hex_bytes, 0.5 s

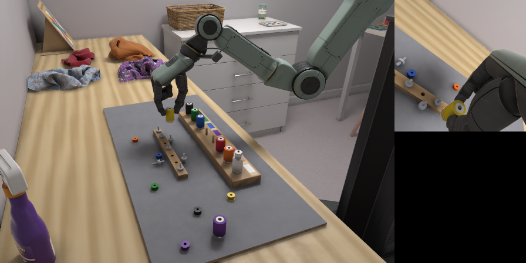R -83 409 878, -3 100 0, -93 -2 -36, 9, tips 20 36 149, 21 75 150, 8 54 76, -14 51 68. Camera 512, 0 48 88, 100 0 0

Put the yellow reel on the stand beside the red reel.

C4D4767C2800800800FFF800800800800800800800800800800800800
